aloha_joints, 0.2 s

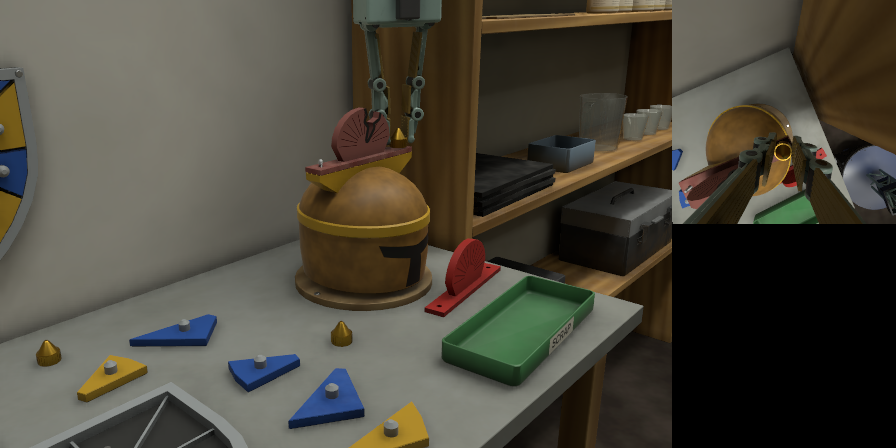R joints -33 44 97 0 39 -116, 714 441 238, 0 0 -100, -51 -86 0, 26. Torso joints 212. Camera 49 1241 420, 68 -67 -32, -71 -71 -3
[-0.575, 0.771, 1.696, -0.007, 0.676, -2.025, 0.15, 0.212]

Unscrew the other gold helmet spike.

[-0.576, 0.772, 1.693, -0.006, 0.677, -2.121, 0.08, 0.212]
